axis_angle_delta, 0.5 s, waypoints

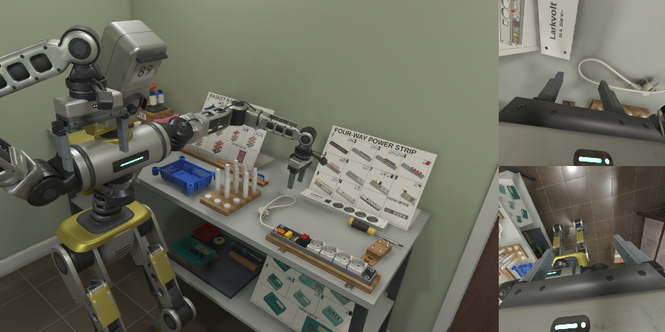R 282 -192 471, 0 0 -100, 0 -100 0, 110. L 300 618 82, -13 0 -99, -1 -100 0, 66. Base. Camera 907 -541 793, -52 72 -45, 79 61 5

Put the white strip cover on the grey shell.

right position: 0.1 0.0 0.0; rotation: 0.14 0.99 -0.04 0.1
left position: 0.0 0.0 0.0; rotation: -0.13 0.95 0.30 0.1
base: 14.0 0.0 0.1
